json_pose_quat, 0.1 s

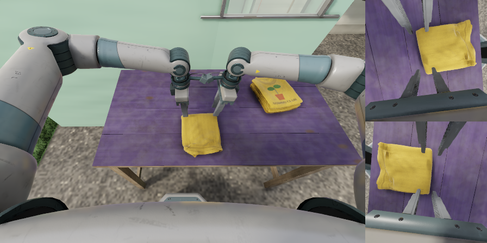R 549 -152 72, 0 11 -99, 100 1 0, 37. L 546 -13 72, 0 -10 -100, -100 0 0, 38. Base. Head 0 58. Camera 125 -1 651, 53 0 -85, 0 -100 0
{"right": {"position": [0.549, -0.152, 0.072], "rotation": [0.039, -0.703, -0.709, -0.040], "gripper": 0.037}, "left": {"position": [0.546, -0.013, 0.072], "rotation": [0.036, 0.706, -0.706, 0.034], "gripper": 0.038}, "base": [0.000, 0.000, 0.000], "head": [0.000, 1.011]}

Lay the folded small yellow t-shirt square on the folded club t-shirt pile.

{"right": {"position": [0.549, -0.151, 0.052], "rotation": [0.039, -0.703, -0.709, -0.041]}, "left": {"position": [0.542, -0.014, 0.052], "rotation": [0.036, 0.707, -0.706, 0.035]}}
